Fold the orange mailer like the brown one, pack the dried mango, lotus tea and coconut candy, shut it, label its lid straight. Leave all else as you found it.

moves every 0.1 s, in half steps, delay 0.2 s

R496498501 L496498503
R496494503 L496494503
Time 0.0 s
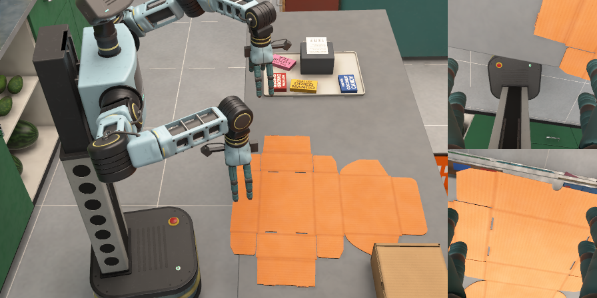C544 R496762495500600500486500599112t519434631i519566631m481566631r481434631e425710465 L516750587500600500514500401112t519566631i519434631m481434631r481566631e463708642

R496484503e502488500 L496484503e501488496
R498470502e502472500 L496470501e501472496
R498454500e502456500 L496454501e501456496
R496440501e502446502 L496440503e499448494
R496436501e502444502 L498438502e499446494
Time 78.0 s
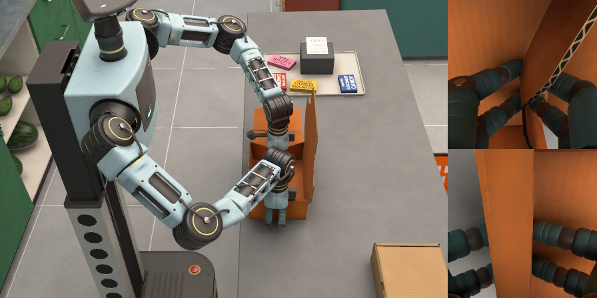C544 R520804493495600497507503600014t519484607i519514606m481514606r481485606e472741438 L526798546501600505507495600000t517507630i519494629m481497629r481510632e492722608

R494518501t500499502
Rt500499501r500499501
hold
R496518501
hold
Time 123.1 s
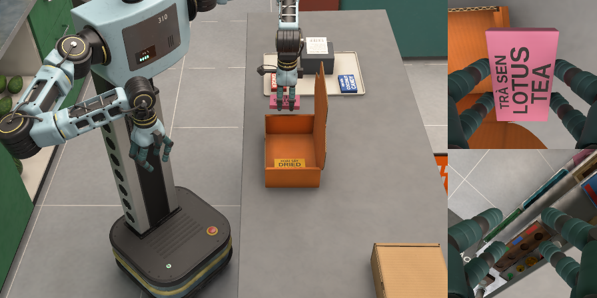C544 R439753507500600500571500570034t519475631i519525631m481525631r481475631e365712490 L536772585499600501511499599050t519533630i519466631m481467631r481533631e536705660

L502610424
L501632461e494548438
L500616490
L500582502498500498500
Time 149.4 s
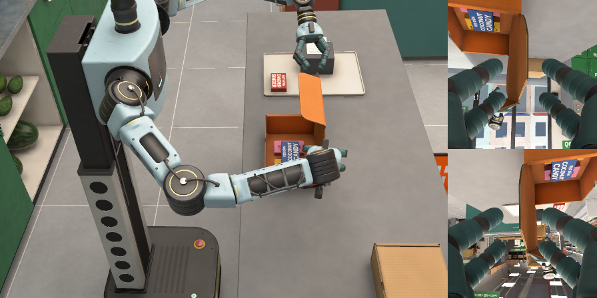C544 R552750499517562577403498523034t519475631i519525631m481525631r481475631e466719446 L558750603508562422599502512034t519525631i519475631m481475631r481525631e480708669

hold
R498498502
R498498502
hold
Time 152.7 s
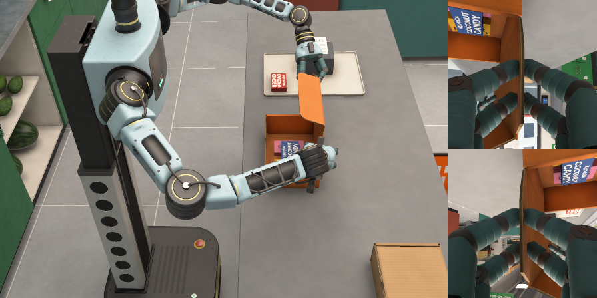C544 R552759511527563573407498537000t519494629i519507630m481510629r481497630e466724447 L557759590518563424597502524000t519505630i519492629m481490630r481503629e482711667

R476496521499562504500e473472477 L476496482503436506500
R481496526499562504500e487478486 L477496478501436504500
R481496528499564504500 L477498474501438504500
R482498532496564503500 L478498472502436502500
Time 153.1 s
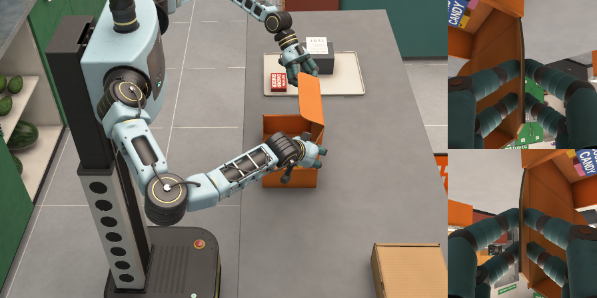C544 R548759513547565560423497564000t519494629i519507630m481509629r481497630e456720440 L553759589539565435584503554000t519505630i519492629m481490630r481503629e475705673

R486498533496564501500 L482496469502436500500
R490498532496564499500 L486496468504434497500
R494498534496564499500 L490496467504434497500m500525484r500476484
R494498534496566499500m500476486 L492498467504434497500e566524438
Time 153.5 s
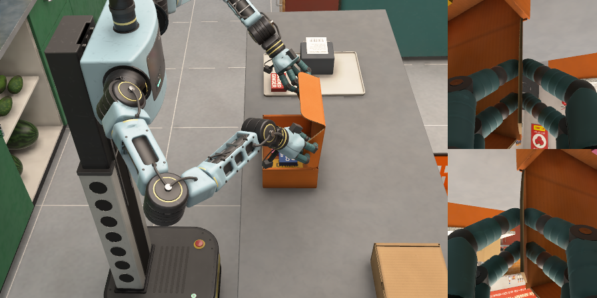C544 R545759517565567536455497589000t519494629i519507630m481508629r481496630e457720440 L549759586560567456556504583000t519505630i519492629m481492629r481505630e475704673

R496498533495566497500 L492498467504436497500e573518423
R494498534495566497500 L492498467505436495500
R492500534495562493500 L490500467504438491500
R479510527495546476500 L477510476501454475500
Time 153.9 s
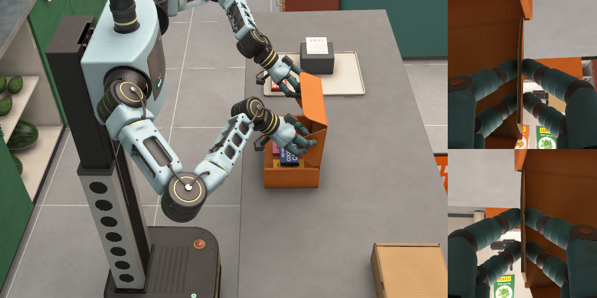C544 R544759521574567508490498600000t519494629i519507630m481508629r481496630e465728449 L548759582572567483522502598000t519505630i519492629m481492629r481505630e484708665

R463520519496528458500 L460520485498472458500
R449530512495512444500 L448530494497488443500
R446538506494502438500 L447538498498498437500i500526483m500524485r500475484
R450544504494496438500 L451544501498504435500r500474483e493560477
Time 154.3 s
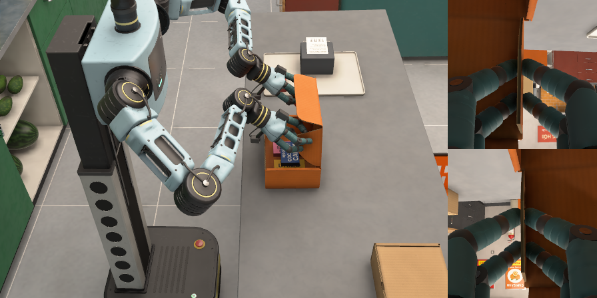C544 R541760524582555488516499599000t519494629i519507630m481508629r481495631e471736459 L545760579583555502497501600000t519504630i519492629m481492629r481505630e493713653

R454548503494494436500 L456550502500506435500e494560471
R460552502492492436500 L460554504500506435500e489570463
R464552503490492439500 L466556503500506439500e477580468
R474540505492494457500 L476542503501504455500e477564478
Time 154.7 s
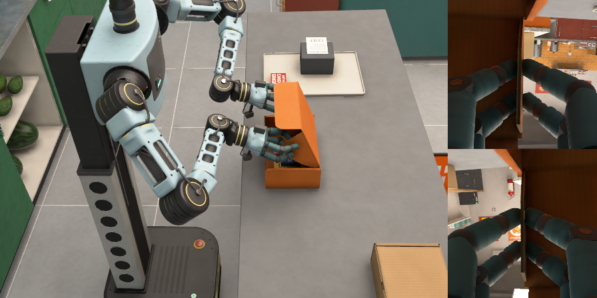C544 R534766524595527487515496599000t519494629i519507630m481508629r481495631e463742458 L538765579596527501498504600000t519504630i519492629m481492629r481505629e492723649

R485522505495496474500
hold
L496504499
Lr500475484
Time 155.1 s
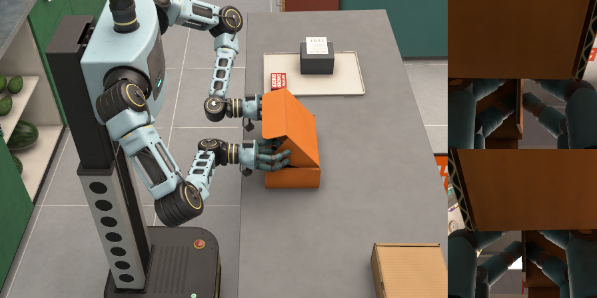C544 R530772525599499490510495599000t519494629i519507630m481508629r481495631e459747460 L534772579600499498502504600000t519504630i519492629m481492629r481505630e488733645

L498502498502500500500
Rt500509496i500485492m500487494r500516491
Rt500499500i500499500m500501500r500501500
Rt500498500i500502500m500502500r500498500
Rt500496500i500504500m500504500r500496500
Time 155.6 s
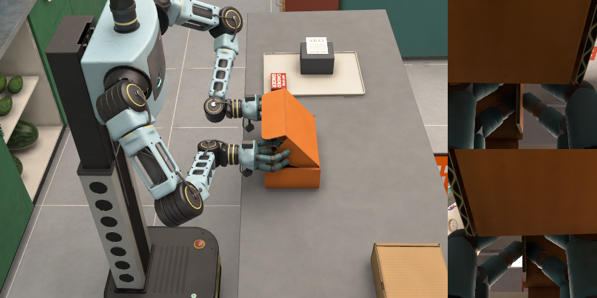C544 R530772525599498490510495599000t519494629i519507630m481508629r481495631e459747460 L533772579600498498502504600000t519504630i519492629m481492629r481505630e488734645

Rt500492500i500508499m500509500r500489499
Rt500490501i500508500m500507501r500489499
Rt499490501r500490499 Li500527482
Rt499493501i500503501m500502501r500496500
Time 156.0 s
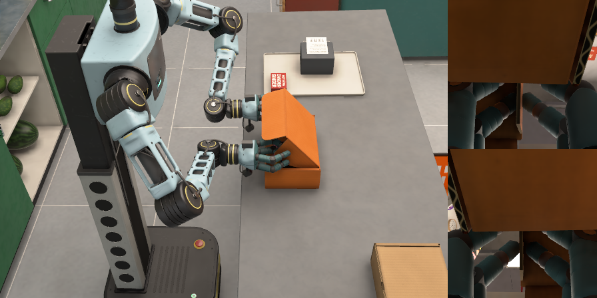C544 R530772525599498490510496599007t519489630i519512630m481512629r481489631e459747461 L533772579600498498502504600000t519504630i519492629m481492629r481505629e488734645

R485498499t500498501r500500501
R461496499t500502501m500501501
R437496500t500503500r500501500e484502491
R425494500e480504490
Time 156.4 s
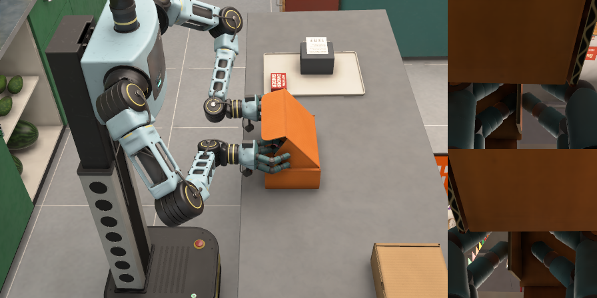C544 R530772525599498490510496599022t518479631i519517631m481517630r481480631e459747461 L533772579600498498502504600000t519505630i519492629m481492629r481505629e488734645

R435494498e490500492
R459496500e507494497
R482498499t500499500i500502500m500502500r500499500e525486501
R492490469t500487500i500514500m500514500r500487500
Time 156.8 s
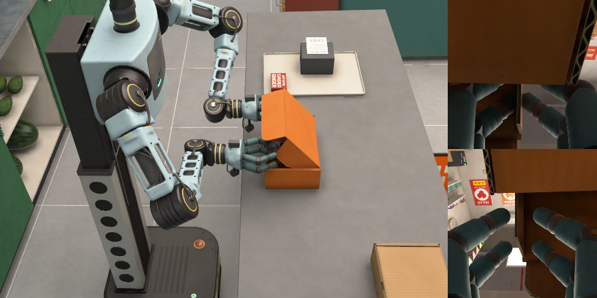C544 R519771525599498490510496599020t518482631i519518631m481518631r481482631e456747459 L533772579600498498502504600000t519505630i519492629m481492629r481505629e488734645

R488478419t500483500i500517500m500517500r500483500
R496456383508508509500
R515432377520520519500 Lr500476485
R539412409535534532500
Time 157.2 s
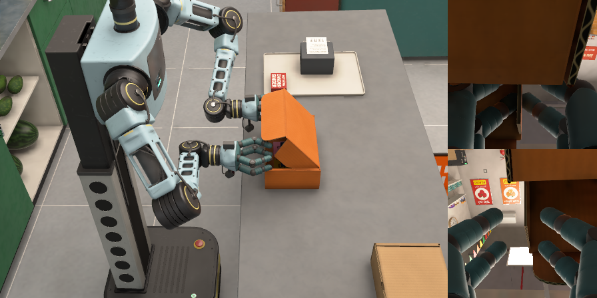C544 R516770521599498490510497599040t518471631i519527631m481527632r481473631e457743455 L533772579600498498502504600000t519505630i519492629m481492630r481505629e488734645

R558402450545546542500i500502500
R560404496552550547500m500501500e576488534
R553412531555552551500
R537432544548544546500
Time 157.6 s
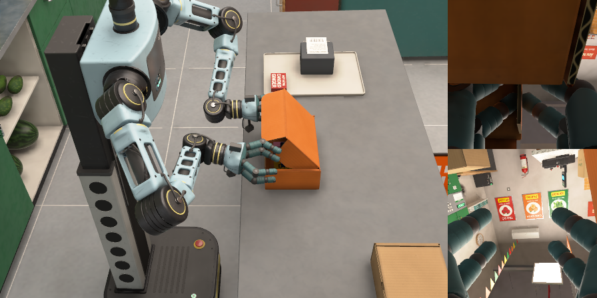C544 R521758503596516476527484595053t518465631i519534631m481534631r481465631e453732444 L533772579600498498502503600000t519504630i519492629m481492630r481505629e488734645

R520454539535532534500e578504568
R508472543525514522500e568466544
R505482546517506513500e583386519 Li500528481r500477486
R503488524512510512500e581326507
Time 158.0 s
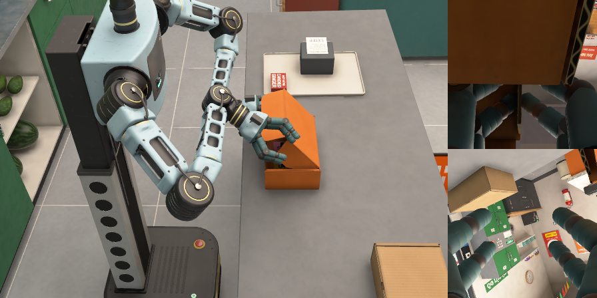C544 R528747507579548462556470577054t518465631i519535631m481535631r481465631e469733455 L533772579600498498502503600000t519505630i519492629m481491630r481504629e488734645

R503488504511518512500e560342505
R501488496511520514500 L498500502
R501486506513516514500
R503486514513512514500e514484518
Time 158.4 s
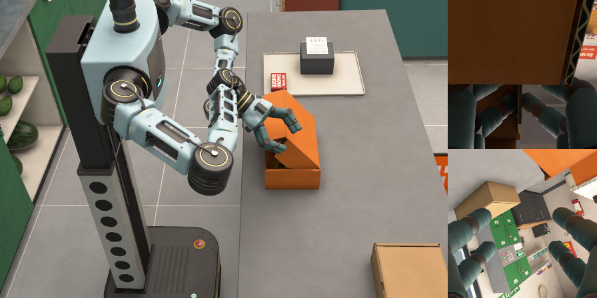C544 R529745513573556462562468571054t518465631i519535631m481535631r481465631e481712458 L533772579600498498502503600000t519505630i519492629m481491630r481504629e488734645

R506482529520518521500e522474530
R510474553533532532500e536452550
R509474578545544544500e544444569
R506480597553550551500e541442578 Le502498498
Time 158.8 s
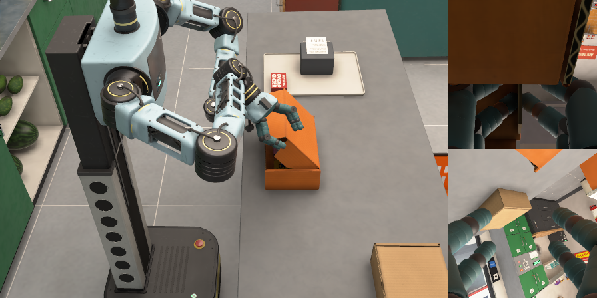C544 R530743514564565460571468563054t518465631i519535631m481535631r481465631e484706461 L533772579600498498502503600000t519505630i519492629m481491630r481504629e488734645

R500496608557552552500e533450575
R493516613559554552500e526462570
R490530616559554554500e523496569 Lt500481489r500478487
R488538618559554554500e520530563
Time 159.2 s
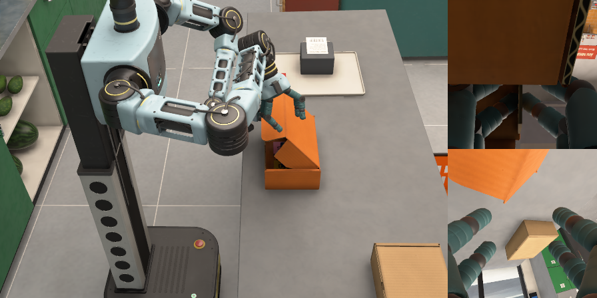C544 R531740528534588468592477533054t518465631i519535631m481535631r481465631e491697473 L533772579600498498502503600000t519505630i519492629m481491630r481504629e488733645

R490544598549544543500e515544546
R492550563532528526500
R493552528
R493554505
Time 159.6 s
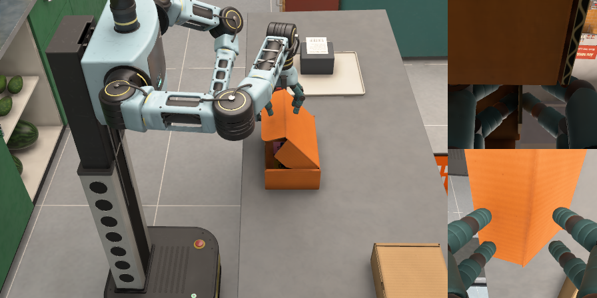C544 R529746548499600493600501499054t518465631i519535631m481535631r481465631e495699484 L533772579600498498502503600000t519505630i519492629m481491630r481504629e489734645

R494544499
R496528499
R498512498
R498506498
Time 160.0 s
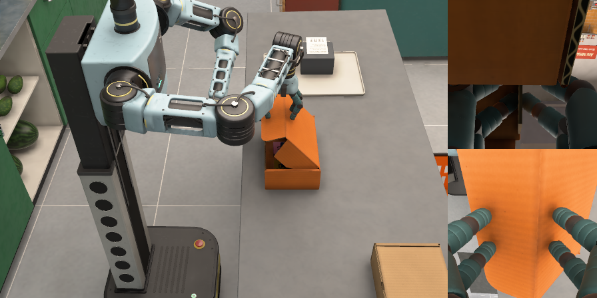C544 R528754552494600500600506494054t518465631i519535631m481535631r481465631e495704485 L533772579600498498502503600000t519505630i519492629m481491630r481504629e489734645

hold
hold
hold
Lt500486492i500522486m500520489r500484491
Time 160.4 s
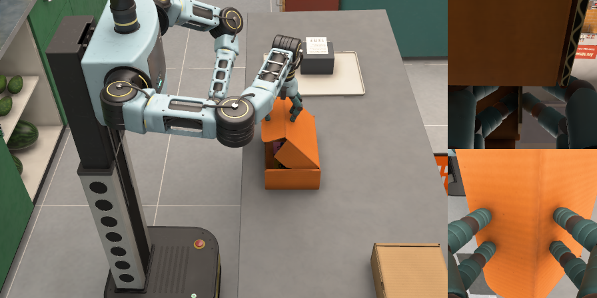C544 R528755552494600500600506494055t518465631i519536631m481535631r481465631e495704484 L533772579600498498502503600000t519505630i519492629m481491630r481504629e489734645

Lt500495497i500508496m500507497r500494497
Lt500501500i500499500m500499500r500501500
Ri500499500 Lt500503500i500497500m500497500r500503500
Lt500504500i500495500m500495500r500505500
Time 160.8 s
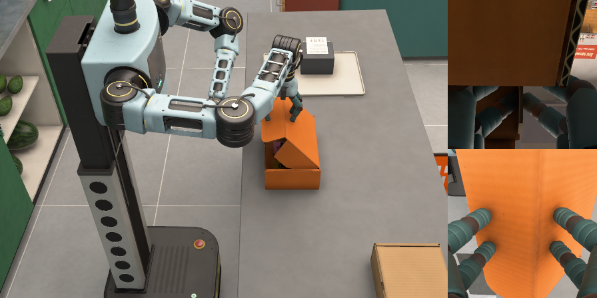C544 R528755552495600500600505494055t518465631i519536631m481536631r481465631e495704484 L533772580600498498502503600000t519506630i519491629m481491630r481505630e489734645

Lt500511500i500489501m500490500r500511500
Rt501501500 Lt500512500i500492501m500492501r500511501
Lt500508501i500496501m500497501r500508501
L494500499t500502501m500500501
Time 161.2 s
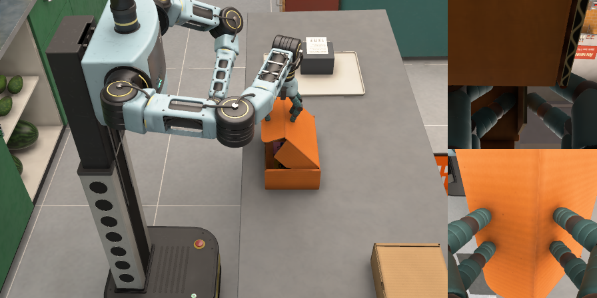C544 R528756552494600500600506494055t518464631i519535631m481536631r481464631e495704484 L533772580600498498502503600014t519514630i519484630m481484630r481512630e489734645

Rm500499500 L473498499i500500501e481516510
L447496500e465532517
L429494500e452544524
Rt499500500 L424492507t500504500i500496500m500496500r500504501e444544529
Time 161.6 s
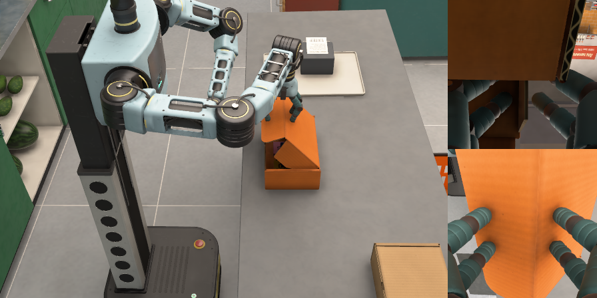C544 R528756552494600500600506494054t519465631i519535631m481536631r481464631e495704484 L532772579600498498502503600021t519519631i519482631m481482631r481518631e488734645

L445484543e436522561
L470476585e436482592
L490472618506500499500r500502500
R498500500500500498500t500501500i500499500r500501500 L503472632514502499500
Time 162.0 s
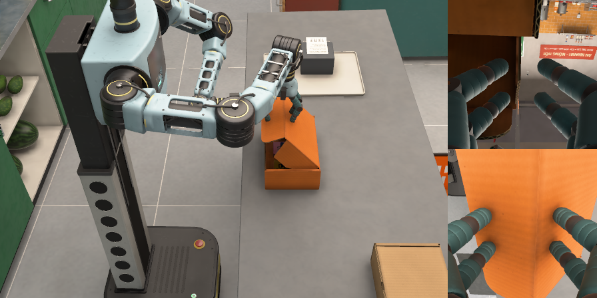C544 R528756552494600500600506494054t519465631i519535631m481535631r481464631e495704484 L521771583600499498502503600027t519522631i519479631m481479631r481520631e479741651

R498506498499500484500t500506499i500491499m500491499r500508499 L516478633533504500500
R496510499498500468500r500510499 L527484631551506500500
R491516498498500458500t500506499i500491499m500491499 L535490630565506502500
R487520498497500454500t500506500i500491499m500491499r500508499 L541494629572506502500
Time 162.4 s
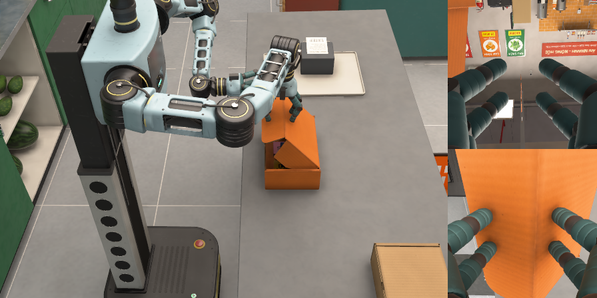C544 R528756552499600500600501494049t518467631i519533631m481533631r481467631e495704484 L522767604600500496504493600028t519522631i519478631m481478631r481522631e469730669

R485522499498500456500r500507499 L543496628576506502500
R484524499498500456500 L543496628578508503500
R484526499500500455500 L543496630578508503500
R484528499498498456500 L545496630578508503500
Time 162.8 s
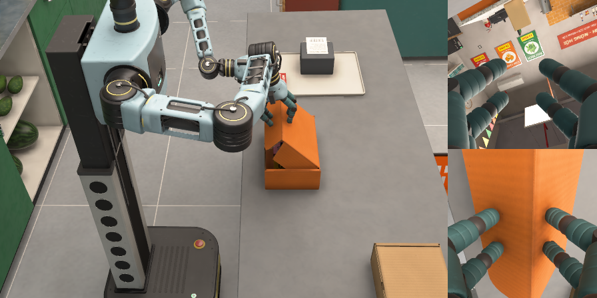C544 R527759552522598498597478494040t518472630i519528631m481528631r481473630e493704480 L528766623600502493507458591028t519522631i519478631m481478631r481522631e455715681

R484528499498498456500i500497500r500502500 L545496628578508503500
R485530499498500456500t500499500i500499500m500499500r500499500 L545496628578508503500
R482536499498500456500i500501500m500501500 L545496628580506505500
R479544498498500456500t500498500i500502500m500503500r500497500e504522522 L545496628578506503500
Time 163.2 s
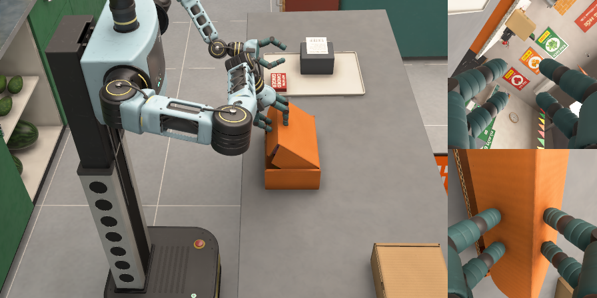C544 R525763552548587497587451495036t518473631i519526630m481526630r481474630e493705478 L537766647599508490513420558028t519522631i519478631m481478631r481522631e443706685

R475548499498500458500t500498500i500503500r500496501 L545496628578506503500
R475548499499500465500r500497501 L542496622574506504500
R478538500501500494500t500501500i500499500m500499500r500501500 L529496588554504504500
R477528498502500522500t500501500i500499500m500499500r500501499
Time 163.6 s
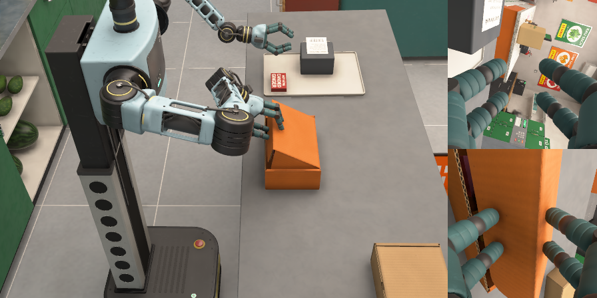C544 R522770552568573496573432496041t518471630i519528630m481529630r481472630e493709481 L545765669598515490516403517028t519522631i519478631m481478631r481522631e439703686

R479520498503500546500t500498500i500501500m500501500r500499499 L502496512510500500500
R479514498503500557500t500495500i500503500m500503500r500496500e496492478
R482512499503500558500t500496500i500502500m500502500
R485510499503500558500 L498498498
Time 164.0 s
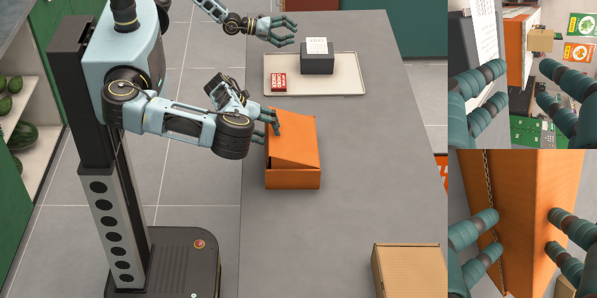C544 R519775552560580496580440495044t518471630i519531631m481531631r481472630e493712481 L548765677598518492517402499028t519522631i519478631m481478631r481522631e439702686

R489508498503500558500
R492508500505500558500i500498500m500498500
R496510499505500558500i500497500
R496514499505500556500m500497500
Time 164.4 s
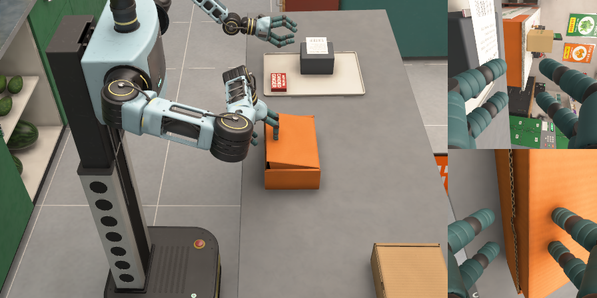C544 R516777552530595498595470494050t518467630i519534631m481534631r481469630e492712479 L548765677598517492517402499028t519522631i519478631m481478631r481522631e439702686

R498520498504500540500
Rt500505501i500493500m500494500r500505501
R500472492500496508500t500511501i500488500m500488500r500511501
R506428480500486502500t500512500i500488500m500488500r500511501
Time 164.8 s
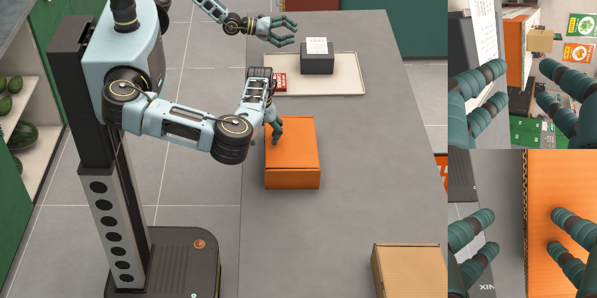C544 R515779553503600500600497494050t518467630i519533631m481533631r481468630e492714480 L548765677598517492517402499028t519522631i519478631m481478631r481522631e439702686

R524420444500458500500t500512500i500488500m500488500r500512500e494452458
R543442408500428500500t500504499i500496499m500496499r500505499 L497498496
R558470379500406500500t500510497i500486496m500486496r500514495
R566486369500398500500t500502499i500497499m500497499r500503499
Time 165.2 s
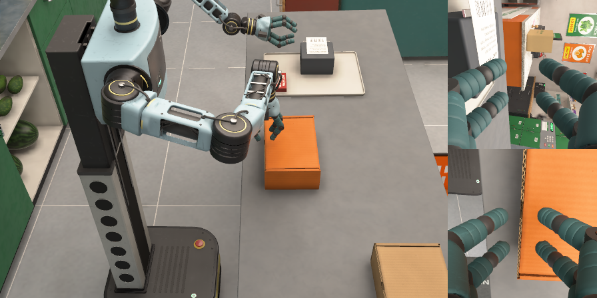C544 R518771548500600500600500507023t518481631i519520631m481520631r481481631e492711477 L548765677598517492517402499028t519522631i519478631m481478631r481522631e439702686

R566492367500394500500t500509498i500487496m500487496r500513496
R566492367498392498500t500498502i500502502m500503502r500497502
R564492367498392498500t500503500i500494499m500494499r500505499
R564492366498392498500t500496502i500506503m500506503r500493503e472488459
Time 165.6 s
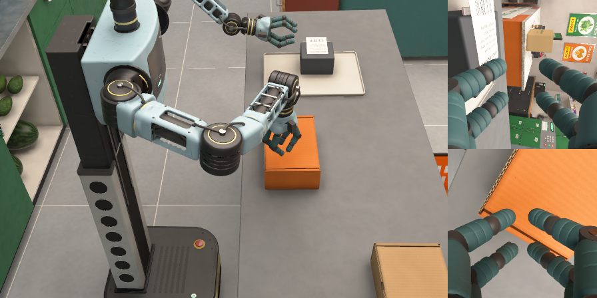C544 R528768527500600501580500560007t518488629i519511628m481511628r481490628e486707464 L548765677598517492517402499028t519522631i519478631m481478631r481522631e439702686

R566492365500394500500r500495502e475486466
R563492372500398500500i500505502e481488475
R543494408500426500500
hold
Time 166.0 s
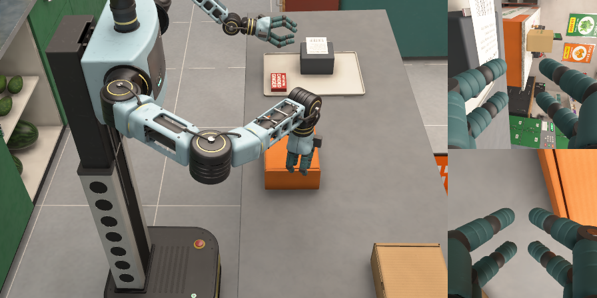C544 R539767505500600501531500595013t518485631i519515631m481514631r481486630e481705456 L548765677598517492517402499028t519522631i519478631m481478631r481522631e439702686

R505498485
hold
hold
hold
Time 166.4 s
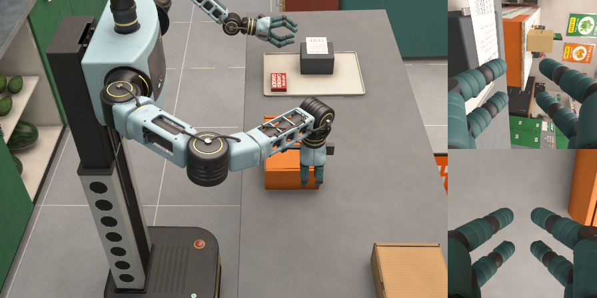C544 R544766496500600501506499600015t518484631i519515631m481516631r481484631e480704454 L548765677598517492517402499028t519522631i519478631m481478631r481522631e439703686

hold
hold
R497500496 L499498494
hold
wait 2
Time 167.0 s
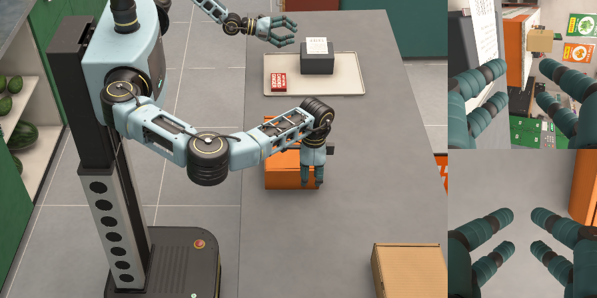C544 R544766496500600500506500600015t518484631i519515631m481516631r481484631e480704455 L548765677598517492517402499028t519522631i519478631m481478631r481522631e439703686

hold
B500504500
B500515500
B500530500
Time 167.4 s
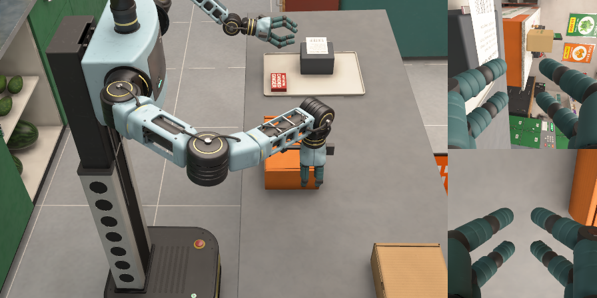C544 R544766496500600500506500600015t518484631i519515631m481516631r481484631e480704454 L548765677598517492517402499028t519522631i519478631m481478631r481522631e439703686

B500540500
B500542500
B500535500
B500521500
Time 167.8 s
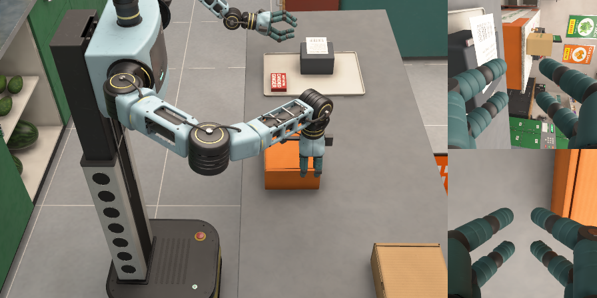C544 R544767505500600501506499600015t518484631i519515631m481516631r481484631e480704465 L549765686598517492517402498028t519522631i519478631m481478631r481522631e440703696

hold
L496488480
hold
hold
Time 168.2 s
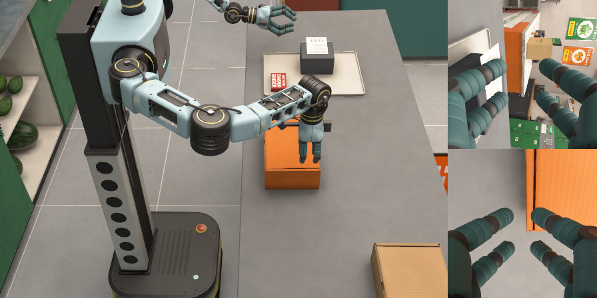C544 R545766517500600500506500600015t518484631i519516631m481516631r481484631e480704474 L549766697598517492517402499028t519522631i519478631m481478631r481522631e440703706

hold
hold
hold
hold
